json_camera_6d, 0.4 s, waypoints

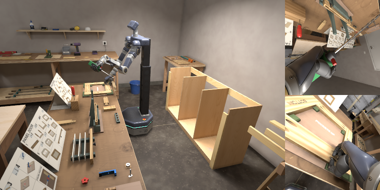R -470 -141 2397, -3 91 42, -96 8 -25, 4, tips 17 33 106, 18 61 107, 6 44 67, -10 42 60, -22 40 54. L -425 -254 1624, 2 6 -100, 46 -89 -5, 0, tips 15 -37 120, 20 -51 123, 5 -43 120, -12 -45 119, -29 -57 108. Base. Camera 924, 3 -91 -42
{"right": {"position": [-0.470, -0.141, 2.397], "rotation": [0.261, 0.415, -0.871, -0.965, 0.084, -0.250], "gripper": 0.004, "thumb": [0.017, 0.033, 0.106], "index": [0.018, 0.061, 0.107], "middle": [0.006, 0.044, 0.067], "ring": [-0.010, 0.042, 0.060], "little": [-0.022, 0.040, 0.054]}, "left": {"position": [-0.425, -0.254, 1.624], "rotation": [0.890, 0.455, 0.045, 0.456, -0.888, -0.049], "gripper": 0.000, "thumb": [0.015, -0.037, 0.120], "index": [0.020, -0.051, 0.123], "middle": [0.005, -0.043, 0.120], "ring": [-0.012, -0.045, 0.119], "little": [-0.029, -0.057, 0.108]}, "base": [0.000, 0.000, 0.000]}

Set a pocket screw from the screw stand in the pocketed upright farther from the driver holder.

{"right": {"position": [-0.470, -0.156, 2.390], "rotation": [0.261, 0.415, -0.871, -0.965, 0.084, -0.250], "gripper": 0.005, "thumb": [0.018, 0.033, 0.106], "index": [0.018, 0.062, 0.108], "middle": [0.006, 0.043, 0.074], "ring": [-0.010, 0.042, 0.063], "little": [-0.021, 0.038, 0.057]}, "left": {"position": [-0.425, -0.255, 1.623], "rotation": [0.889, 0.456, 0.047, 0.458, -0.887, -0.052], "gripper": 0.000, "thumb": [0.014, -0.059, 0.111], "index": [0.020, -0.035, 0.117], "middle": [0.005, -0.043, 0.119], "ring": [-0.012, -0.045, 0.120], "little": [-0.028, -0.055, 0.108]}, "base": [0.000, 0.000, 0.000]}
